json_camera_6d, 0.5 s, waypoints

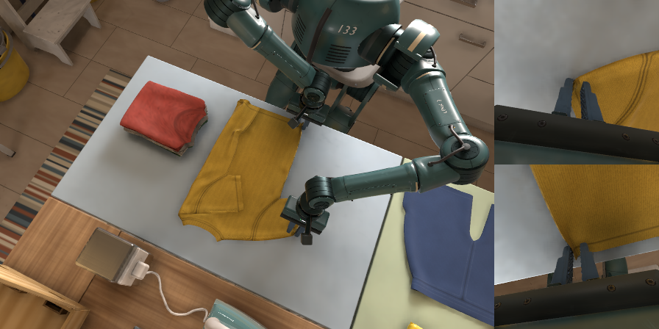R 169 -126 1093, -6 35 93, -91 -41 10, 13. L 130 182 967, -17 56 81, -90 -42 10, 14. Base. Camera 978, 2 -37 -93
{"right": {"position": [0.169, -0.126, 1.093], "rotation": [-0.416, 0.843, -0.341, -0.908, -0.408, 0.100], "gripper": 0.013}, "left": {"position": [0.130, 0.182, 0.967], "rotation": [-0.394, 0.714, -0.580, -0.903, -0.417, 0.100], "gripper": 0.014}, "base": [0.000, 0.000, 0.000]}

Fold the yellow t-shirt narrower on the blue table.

{"right": {"position": [0.163, -0.127, 1.098], "rotation": [-0.416, 0.842, -0.344, -0.908, -0.408, 0.099], "gripper": 0.000}, "left": {"position": [0.125, 0.181, 0.970], "rotation": [-0.395, 0.718, -0.573, -0.903, -0.417, 0.100], "gripper": 0.000}, "base": [0.000, 0.000, 0.000]}
